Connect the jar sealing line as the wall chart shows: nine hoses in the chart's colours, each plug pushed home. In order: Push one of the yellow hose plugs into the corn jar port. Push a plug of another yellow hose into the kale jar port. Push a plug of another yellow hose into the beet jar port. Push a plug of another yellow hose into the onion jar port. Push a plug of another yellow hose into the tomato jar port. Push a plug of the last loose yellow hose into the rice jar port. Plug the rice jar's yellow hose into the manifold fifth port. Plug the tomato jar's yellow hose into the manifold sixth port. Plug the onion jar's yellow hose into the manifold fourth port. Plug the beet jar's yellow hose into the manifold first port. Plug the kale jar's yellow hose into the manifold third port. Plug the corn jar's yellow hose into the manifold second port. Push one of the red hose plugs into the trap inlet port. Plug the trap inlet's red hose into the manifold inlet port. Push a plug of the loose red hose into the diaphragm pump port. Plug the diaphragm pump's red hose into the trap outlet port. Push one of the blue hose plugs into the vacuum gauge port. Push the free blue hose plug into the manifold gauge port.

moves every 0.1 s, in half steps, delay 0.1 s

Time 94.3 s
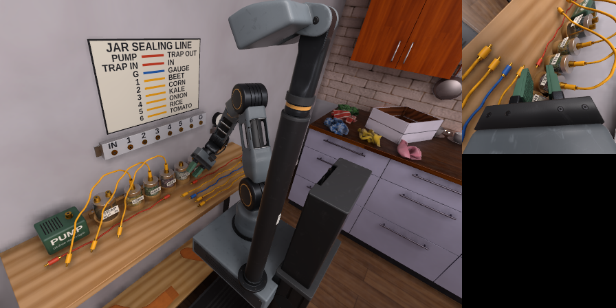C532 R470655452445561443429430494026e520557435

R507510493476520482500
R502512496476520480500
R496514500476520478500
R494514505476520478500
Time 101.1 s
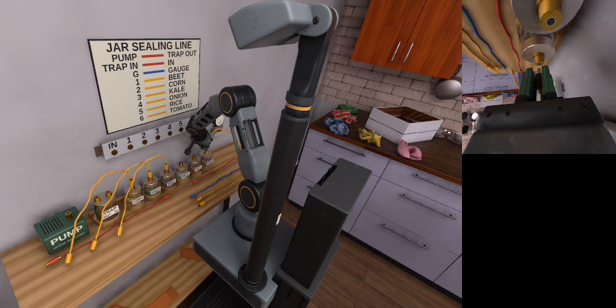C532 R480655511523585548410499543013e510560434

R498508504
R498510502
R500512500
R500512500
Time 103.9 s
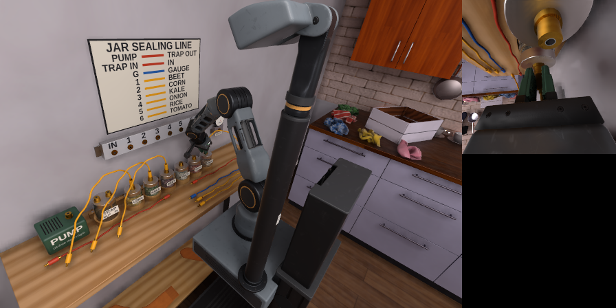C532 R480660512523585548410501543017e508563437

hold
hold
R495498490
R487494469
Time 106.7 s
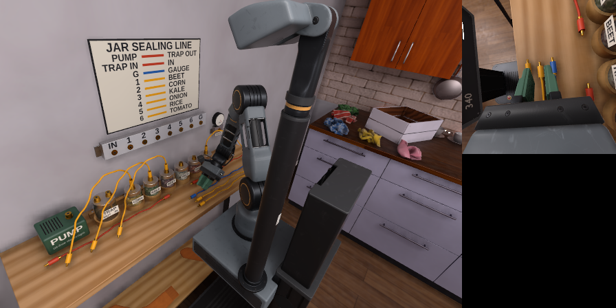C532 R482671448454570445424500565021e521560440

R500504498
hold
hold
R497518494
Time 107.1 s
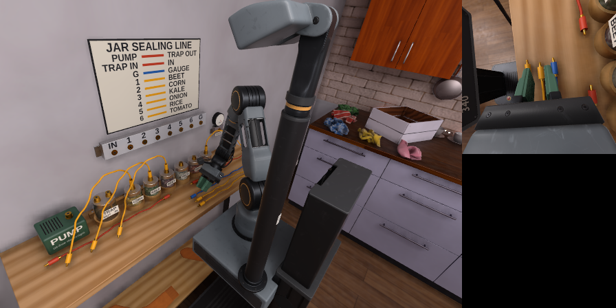C532 R482672448454570446424500565021e520561441

R493536491
R491548487
R491548487502502498500
R493538491
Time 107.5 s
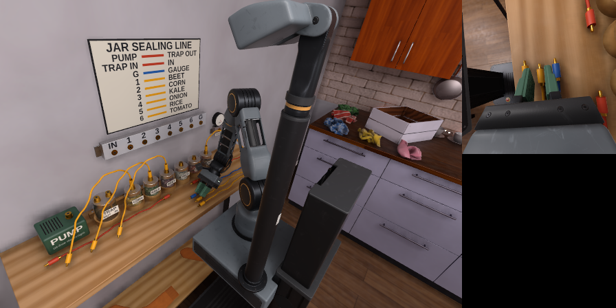C532 R481680446454570446424500565021e517565445

R495526494
R498514498
hold
hold
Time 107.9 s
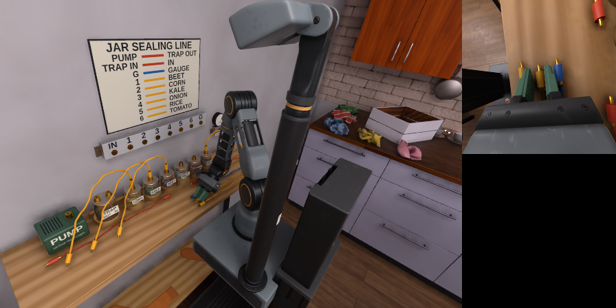C532 R480684445454570446424500565021e514568448

R500506500500500500479
hold
hold
hold
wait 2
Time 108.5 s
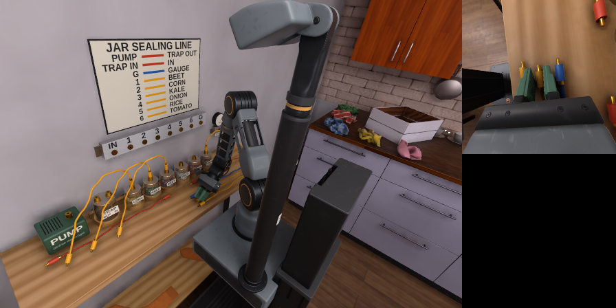C532 R480684444454570445424501565014e514568448

hold
hold
R496492504
R499468506
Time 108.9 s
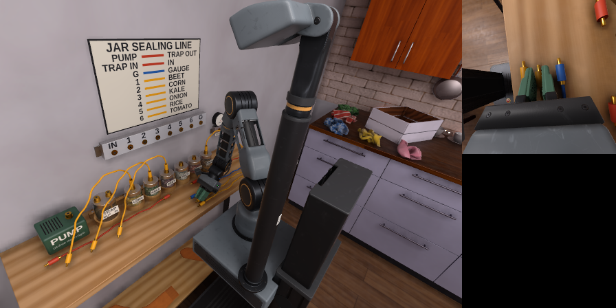C532 R480684444454570446424501565013e514568448

R508436503504498500500
R518412502508498497500
R522406504515496493500
R522412504523492488500
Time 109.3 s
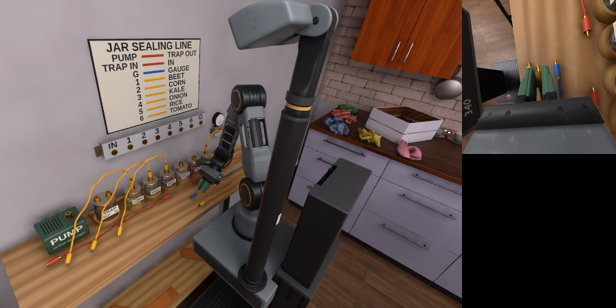C532 R482670445455574449424499565013e520559438

R522422504529490485500
R521428506531490485500
R521430506531490483500
R521428506533490483500
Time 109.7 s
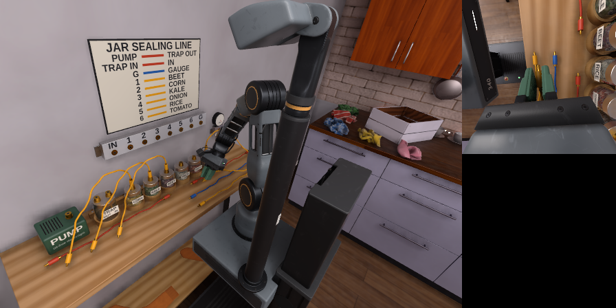C532 R487653447467587464419493558013e529549415

R520428504533492485500
R521428506531492485500
R519430508531490483500
R515430513533490483500
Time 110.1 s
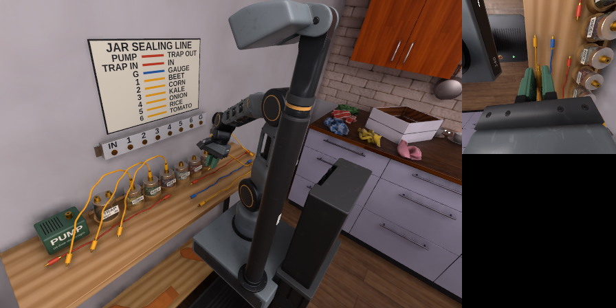C532 R492637448479597485414490551013e539547394

R508436523533490483500
R494450543533492485500
R479476556531492485500
R469506561531490483500
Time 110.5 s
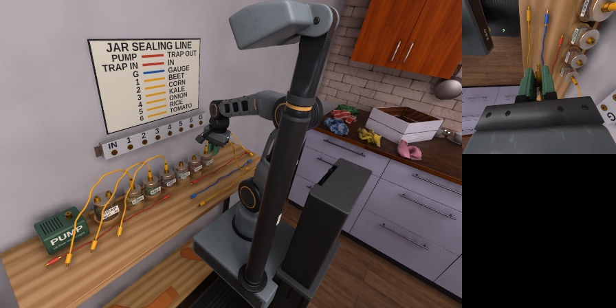C532 R492625455491599508410489542013e546549387

R463528559533490483500
R461538558535492485500
R462542553535492485500
R462542553533490485500
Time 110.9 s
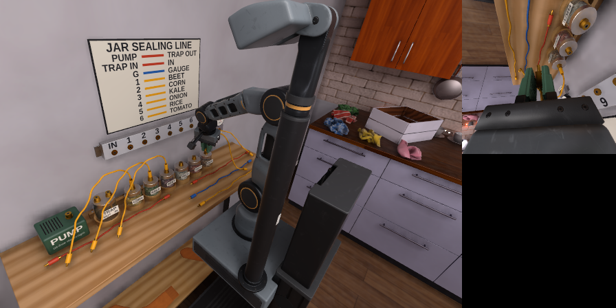C532 R485631468502595531406492533013e539547397

R460544554533490485500
R462544553533490485500
R462544551533490485500
R460544554533490485500
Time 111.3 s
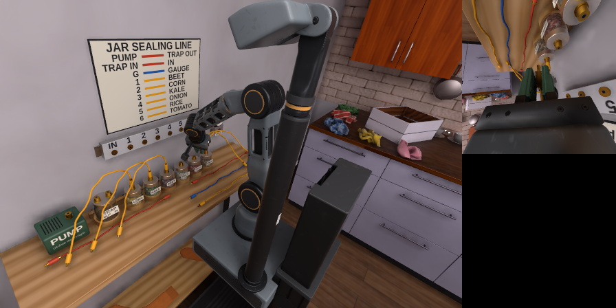C532 R476640479510584553403496525013e527548408

R461546556529492487500
R463548557521494490500
R472546553514496495500
R486538541506498497500
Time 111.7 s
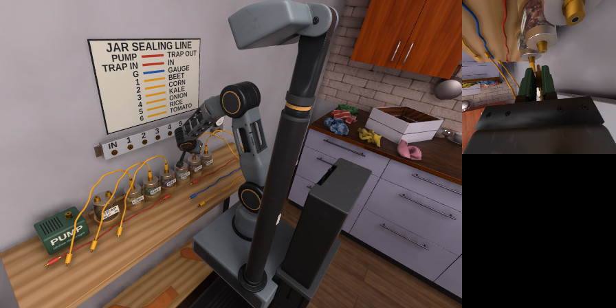C532 R468650491513572568402500519013e512554419

R496526524
R501512510
hold
hold
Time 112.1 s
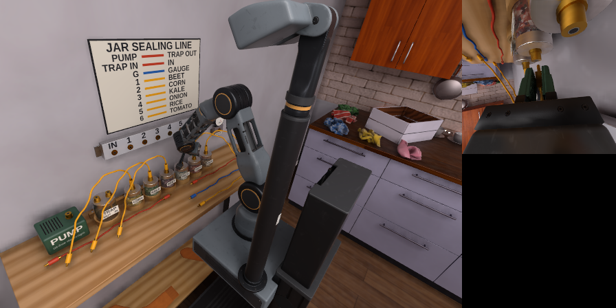C532 R467654496513571569402500518013e506557424

R502500500
R504504502
R504506502498498500500
R502508500
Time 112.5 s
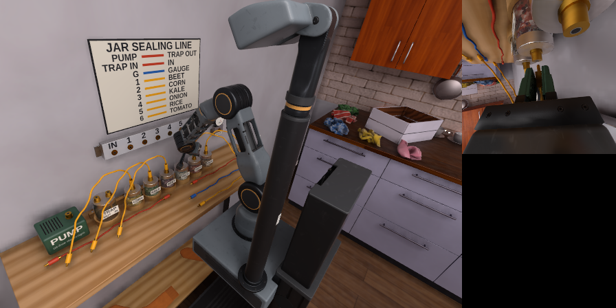C532 R467654496513571569402500518013e506557425

R502510500500500500500
R502512500
R500512500
R500510500
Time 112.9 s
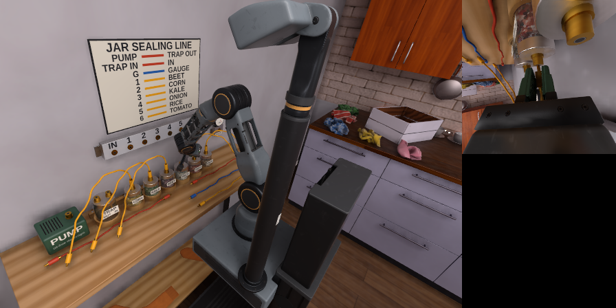C532 R467656496513571569402500518013e506558425

R500510500
R500510500
R502510500
R502510500
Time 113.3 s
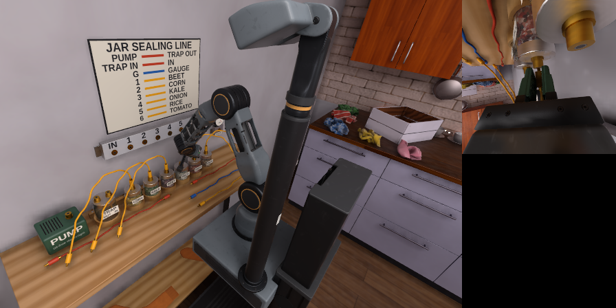C532 R467658496513571569402500518013e505559426

R500512500
R500514500
R500516500
R502518500
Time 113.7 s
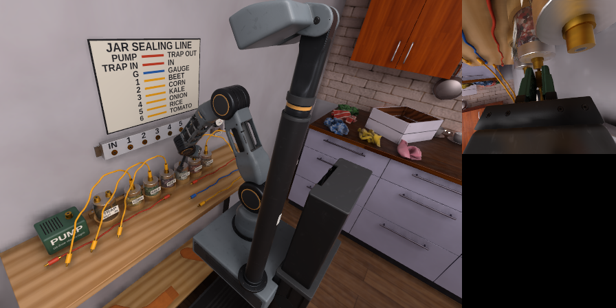C532 R467658496513570570402500518013e504559426

R502522500
R500528500
R500524500
R502530500
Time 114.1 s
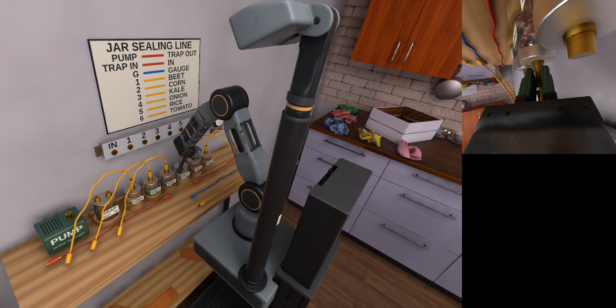C532 R467659496513570571402500518013e504560427

R500502502496500500500
hold
hold
hold
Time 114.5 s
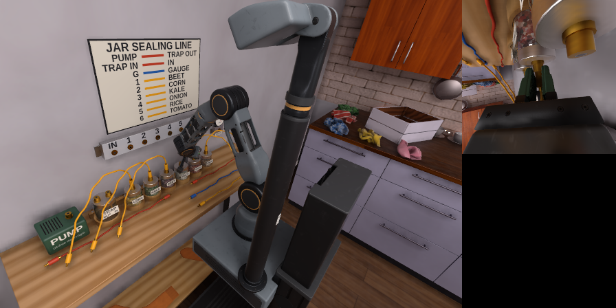C532 R467659496513571570402500518013e504559427

R500502500
hold
hold
R502502500498500500513
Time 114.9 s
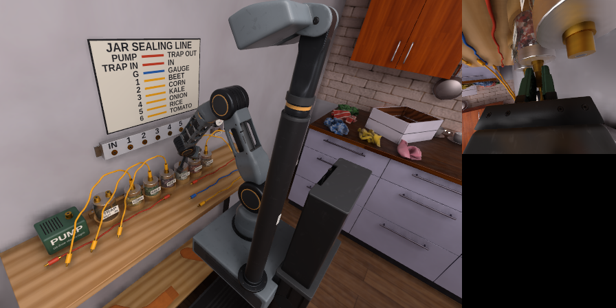C532 R467659496513570570402500518013e504559427

hold
hold
hold
hold
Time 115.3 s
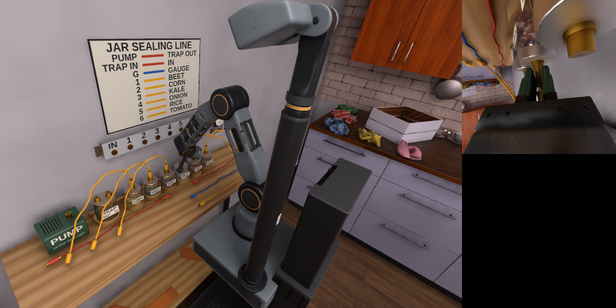C532 R467659496512571569402500518017e504559427

hold
R499498494
R496494472
R492486451496500500500
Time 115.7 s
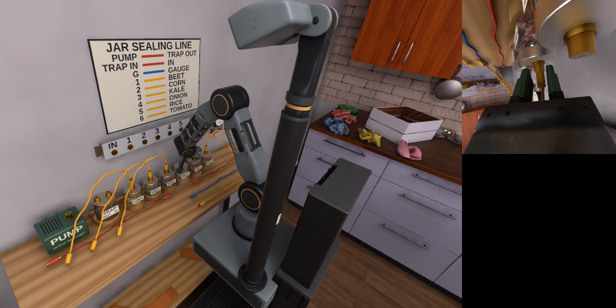C532 R467659495513571569402500518026e504559426

R491476441486502505500
R497472442475506512500
R502474454467508515500
R505480465465506515500
